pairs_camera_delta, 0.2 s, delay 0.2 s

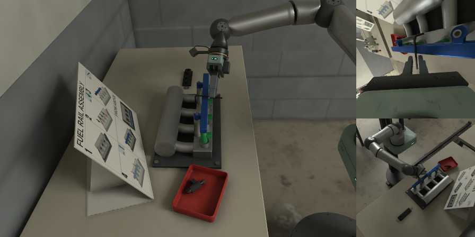R 116 -80 1012, -13 99 -7, 24 10 96, 15. Camera 729, -8 -77 -63

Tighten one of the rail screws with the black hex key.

position x=-2 y=-6 z=-2 rotation rx=+1.7 ry=+0.3 rz=-0.5
